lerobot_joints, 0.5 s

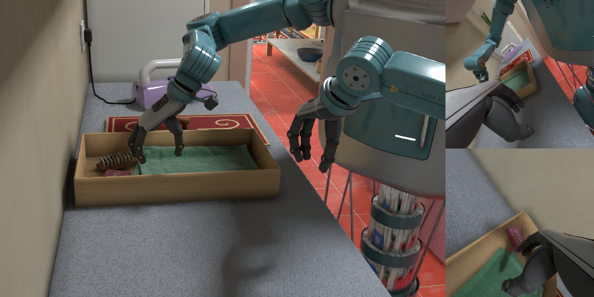R joints 48 62 -56 118 36 -92 75, 444 -358 927, -16 -8 -98, 86 -50 -11, 65, tips 15 8 125, 21 86 125, 4 88 126. L joints 81 28 -77 105 98 -67 -33, 384 0 1022, 0 0 -100, 26 97 0, 37, tips 16 -21 124, 21 -72 125, 4 -72 125. Torso joints 344. Base. Camera 1105 478 1404, -66 -64 -40, -71 70 4
{"right_j1.pos": 48.3, "right_j2.pos": 62.4, "right_j3.pos": -55.7, "right_j4.pos": 117.9, "right_j5.pos": 36.1, "right_j6.pos": -91.9, "right_j7.pos": 74.6, "right_grip.pos": 67, "right_thumb_x.pos": 15.4, "right_thumb_y.pos": 7.8, "right_thumb_z.pos": 124.6, "right_index_x.pos": 20.9, "right_index_y.pos": 86.5, "right_index_z.pos": 125.4, "right_middle_x.pos": 4.0, "right_middle_y.pos": 88.2, "right_middle_z.pos": 125.6, "left_j1.pos": 80.7, "left_j2.pos": 27.7, "left_j3.pos": -76.8, "left_j4.pos": 105.0, "left_j5.pos": 98.0, "left_j6.pos": -67.3, "left_j7.pos": -32.5, "left_grip.pos": 38, "left_thumb_x.pos": 15.7, "left_thumb_y.pos": -20.8, "left_thumb_z.pos": 124.3, "left_index_x.pos": 21.1, "left_index_y.pos": -72.3, "left_index_z.pos": 125.3, "left_middle_x.pos": 4.0, "left_middle_y.pos": -72.5, "left_middle_z.pos": 125.4, "t1.pos": 344.4, "forward.pos": 0.0, "left.pos": 0.0, "turn_left.pos": 0.0}

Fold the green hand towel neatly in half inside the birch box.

{"right_j1.pos": 45.4, "right_j2.pos": 56.6, "right_j3.pos": -58.2, "right_j4.pos": 114.4, "right_j5.pos": 31.2, "right_j6.pos": -91.4, "right_j7.pos": 78.0, "right_grip.pos": 62, "right_thumb_x.pos": 15.4, "right_thumb_y.pos": 10.2, "right_thumb_z.pos": 124.6, "right_index_x.pos": 20.9, "right_index_y.pos": 84.5, "right_index_z.pos": 125.4, "right_middle_x.pos": 4.1, "right_middle_y.pos": 84.8, "right_middle_z.pos": 125.6, "left_j1.pos": 80.7, "left_j2.pos": 27.7, "left_j3.pos": -76.7, "left_j4.pos": 105.0, "left_j5.pos": 98.0, "left_j6.pos": -67.3, "left_j7.pos": -32.5, "left_grip.pos": 38, "left_thumb_x.pos": 15.5, "left_thumb_y.pos": -20.9, "left_thumb_z.pos": 124.3, "left_index_x.pos": 21.1, "left_index_y.pos": -72.4, "left_index_z.pos": 125.3, "left_middle_x.pos": 4.0, "left_middle_y.pos": -72.5, "left_middle_z.pos": 125.3, "t1.pos": 344.4, "forward.pos": 0.0, "left.pos": 0.0, "turn_left.pos": 0.0}
